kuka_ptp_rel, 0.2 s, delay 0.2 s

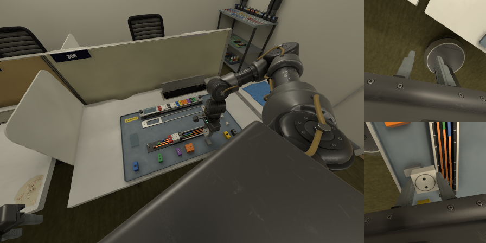R joints 89 65 -119 130 -66 -19 -103, 331 -390 86, -1 0 -100, 97 -26 -1, 44. L joints 118 55 -129 139 -68 -1 169, 360 350 207, 0 0 -100, 0 -100 0, 42. Torso joints 740. Base. Head -36 53. Camera 111 -44 687, 49 -36 -80, -59 -81 0

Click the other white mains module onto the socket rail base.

R: PTP_REL {A1 -0.45, A2 -5.94, A3 1.78, A4 -3.79, A5 -0.13, A6 2.05, A7 3.09}
R: GRIP(33.7)
L: PTP_REL {A1 -0.06, A2 -0.07, A3 0.01, A4 -0.09, A5 0.02, A6 0.01, A7 -0.01}
